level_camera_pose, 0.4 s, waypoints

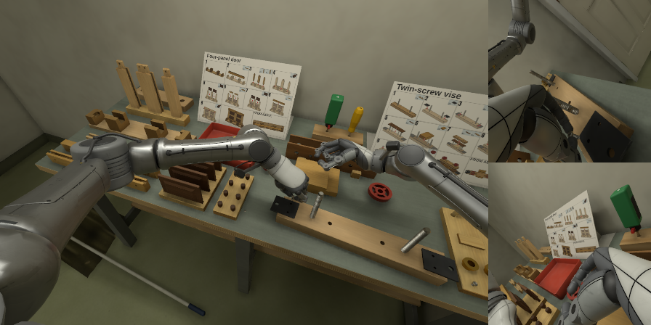R 218 504 496, -92 37 -10, -8 8 99, 5, tips 17 35 122, 18 66 124, 7 46 80, -11 44 71. L 151 594 427, 28 95 16, -76 12 64, 0, tips 18 -40 123, 19 -62 124, 7 -47 75, -11 -44 66. Base. Head 11 46. Camera 1470, 0 72 69, 100 0 0
R554626374408537490492508599005t500500500i500500500m500500500r500500500 L538649357528595516424512564000t500500500i500500500m500500500r500500500 B500500500 E500500

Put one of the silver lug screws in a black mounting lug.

Rt501501500r500500499 L538650357528594516424512564000t501496499i500503499
